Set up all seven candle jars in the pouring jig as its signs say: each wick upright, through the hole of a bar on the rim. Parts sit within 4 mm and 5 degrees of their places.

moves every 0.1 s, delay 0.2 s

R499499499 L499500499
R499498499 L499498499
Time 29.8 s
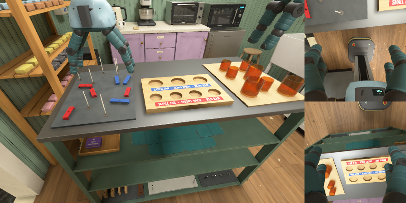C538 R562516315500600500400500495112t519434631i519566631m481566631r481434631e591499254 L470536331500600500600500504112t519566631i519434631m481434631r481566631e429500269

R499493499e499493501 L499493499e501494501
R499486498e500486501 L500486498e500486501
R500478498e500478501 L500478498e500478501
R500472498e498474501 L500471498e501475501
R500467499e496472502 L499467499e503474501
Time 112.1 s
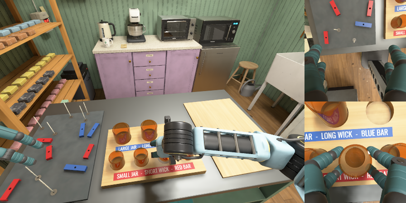C538 R512616325496589545600499509037t519474630i519527630m481526630r481474630e590578294 L417571293499598521600500504112t519566631i519434631m481434631r481566631e372554232

R500506499
R500506499
R501506499
R501506499500500500500
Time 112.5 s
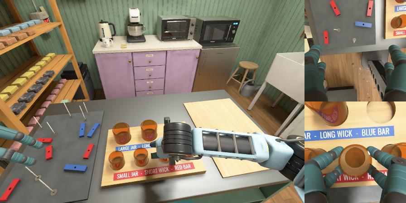C538 R512618325497590544600499509037t519474630i519527630m481526630r481474630e589579293 L417571293499598521600500504112t519566631i519434631m481434631r481566631e372554232

R501506499
R501506499
R501506499
R501506499
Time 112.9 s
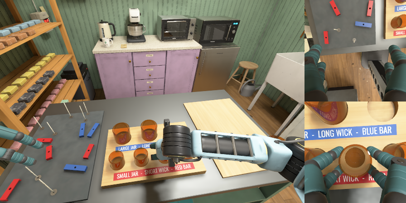C538 R512620325497590544600499509037t519474630i519527630m481526630r481474630e589580293 L417571293499598521600500504112t519566631i519434631m481434631r481566631e372554232

R501505499
R501503499
hold
R501499499i501463482m501464483r501536483
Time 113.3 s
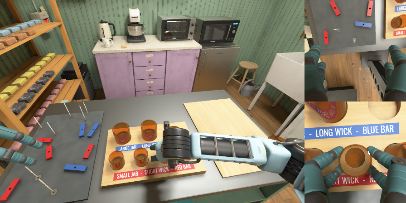C538 R512622325497590544600499509037t519473630i519527630m481526630r481474630e590580293 L417571293499598521600500504112t519566631i519434631m481434631r481566631e372554233

hold
hold
hold
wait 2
R501500499t499516496i501471489m501471489r501528489
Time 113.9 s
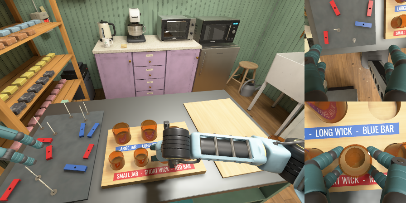C538 R512622325497590544600499509037t519474630i519527630m481526630r481474630e590580293 L417571293499598521600500504112t519566631i519434631m481434631r481566631e372554233

Rt500505499i500490498m500490498r500510498
Rt500499500i500501500m500501500r500499500
Rt500498500i500503500m500503500r500497500
Rt500496500i500505500m500505500r500496500
Rt500483500i500517500m500518500r500482500
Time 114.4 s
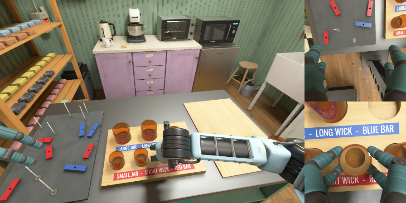C538 R512622325497590544600499509042t519471630i519529631m481529631r481471631e590580293 L417571293499598521600500504112t519566631i519434631m481434631r481566631e372554233

Rt499479500i500518500m500519500r500481500
Rt499487500i500513500m500513500r500487500
Rt500497500i500505500m500505500r500495500
hold
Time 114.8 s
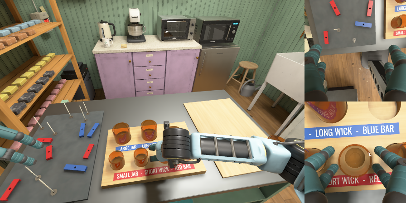C538 R512622325497590544600499509077t519452630i519545631m481545631r481455631e590580293 L417571293499598521600500504112t519566631i519434631m481434631r481566631e372554233

R501498499
R501489499
R501476499
R504461499
R511452500
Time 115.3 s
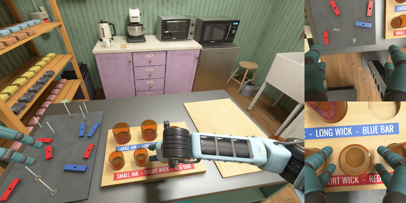C538 R512620325496590544600499509076t519453631i519546631m481546631r481454631e590579293 L417571293499598521600500504112t519566631i519434631m481434631r481566631e372554232

R529455501499500500500
R548466502
R562480503498501500500
R569491503
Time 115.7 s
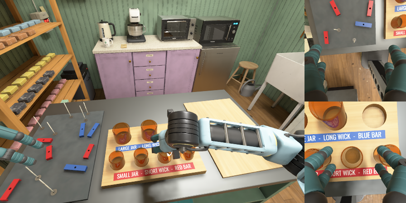C538 R518605326496590544600500509076t519453631i519546631m481546631r481454631e596572292 L417571293500598521600500504112t519566631i519434631m481434631r481566631e372554232

R571498503
R571502503499501499500
R571503503499501499500
R570503503498501499500
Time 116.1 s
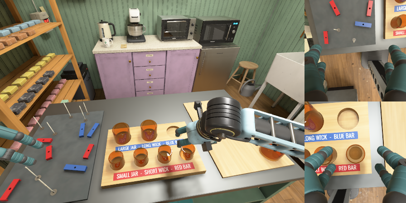C538 R540602327496590543600500509076t519453631i519546631m481546631r481454631e614567275 L417571293499598521600500504112t519566631i519434631m481434631r481566631e372554232

R570503503
R570503503
R570503503499501499500
R570503503
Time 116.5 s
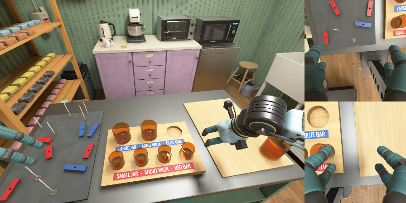C538 R565604329497591541600500508076t519454631i519546631m481546631r481454631e625560254 L417571293499598521600500504112t519566631i519434631m481434631r481566631e372554233

R570502503499501500500
R570503503499501500500
R570503503499501500500
R568503503499501499500
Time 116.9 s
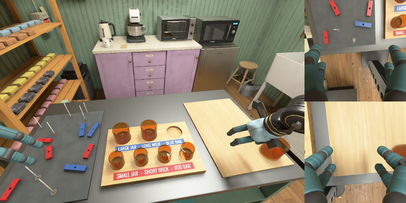C538 R589605330497592539600500507076t519454631i519546631m481546631r481454631e627552240 L417571293499598521600500504112t519566631i519434631m481434631r481566631e372554233

R563502503499501499500
R556502502499501499500
R544501501
R533501501
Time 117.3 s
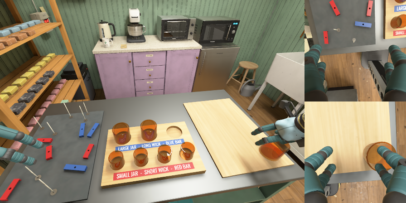C538 R612606332497592538600500507076t519454631i519546631m481546631r481454631e627550235 L417571293499598521600500504112t519566631i519434631m481434631r481566631e372554233

R519500500
hold
hold
hold
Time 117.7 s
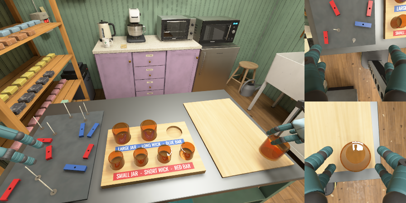C538 R623606332497593538600500506076t519454631i519546631m481546631r481454631e627550235 L417571293499598521600500504112t519566631i519434631m481434631r481566631e372554233

hold
hold
hold
R498500499
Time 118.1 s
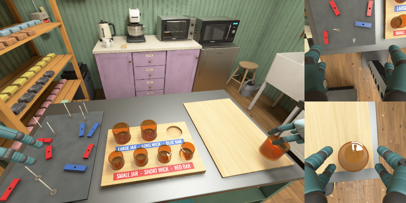C538 R624606332498593538600500506076t519454631i519546631m481546631r481454631e627550235 L417571293499598521600500504112t519566631i519434631m481434631r481566631e372554233

hold
hold
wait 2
R499506499
R498514499
